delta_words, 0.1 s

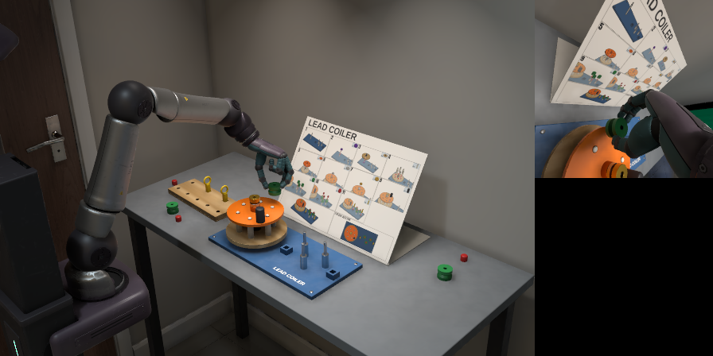R -17 786 1570, 4 95 -31, 99 0 11, 29, tips 15 24 124, 24 68 125, 6 68 125, -10 42 56, -22 42 51. Base. Camera 1733, -2 44 90, 100 5 0

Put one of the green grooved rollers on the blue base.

R right 28 near 63 cw 6 close 15t501514497i499493498m500493497r500500500l500500500 B500500500
